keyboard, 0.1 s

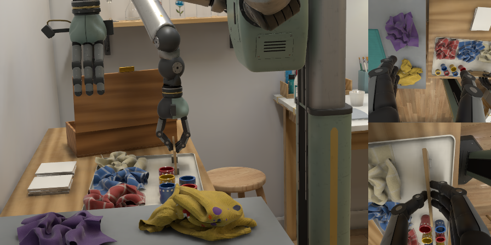R -49 437 1670, -1 100 0, 100 1 5, 1, tips 0 -10 144, 23 8 146, 0 8 146, -23 8 146. L -206 180 1253, 1 100 0, -5 0 100, 126, tips 0 76 145, 23 -74 147, 0 -74 147, -23 -74 147. Base. Camera 511, -1 22 98, 100 5 0

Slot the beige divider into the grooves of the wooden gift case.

R> r6 x1
